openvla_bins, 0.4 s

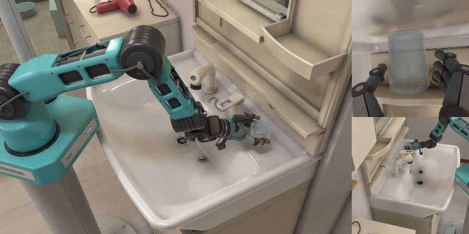R 266 45 1060, 92 8 38, -24 -65 72, 73, tips 0 -45 122, 19 43 123, 0 43 123, -19 43 123. Camera 1590, -6 -74 -67

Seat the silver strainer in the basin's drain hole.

119 128 125 127 127 129 182 128 127 128 128 129 128 128 129 128 128 129 128
